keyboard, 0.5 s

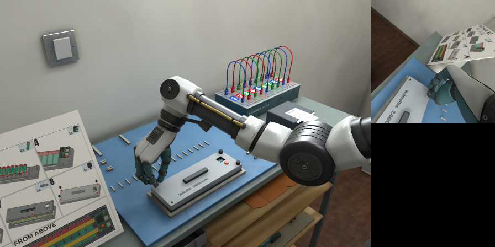R -79 523 601, 0 100 0, -77 0 -63, 3, tips 15 36 124, 21 53 125, 3 57 126, -13 49 122, -28 51 109. Base. Camera 595, -1 51 86, 100 1 0

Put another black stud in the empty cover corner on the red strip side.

> d1 f4 w2 x3
